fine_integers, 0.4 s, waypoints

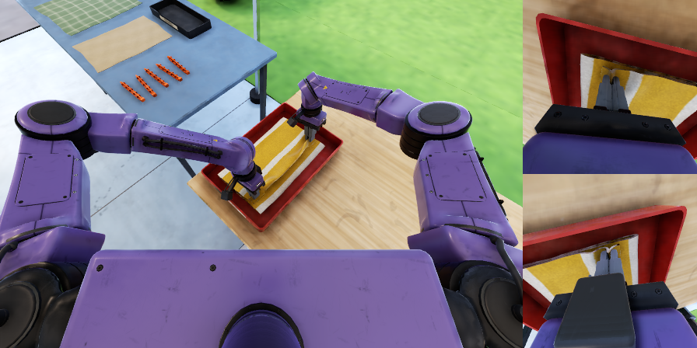R 579 -192 35, -15 -17 -97, -66 -72 22, 6. L 341 24 37, -16 -17 -97, 65 72 -23, 4. Base. Head 0 64. Camera 112 0 664, 44 0 -90, 0 -100 0
57923,-19236,3548,27309,-10568,-1195,553,34146,2438,3667,-10940,-28332,3312,400,0,0,0,-5,11199

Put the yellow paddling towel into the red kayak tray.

57816,-19368,3338,29193,-11302,-42,710,33972,2268,3410,-11303,-29271,63,131,22,0,0,-2,11182
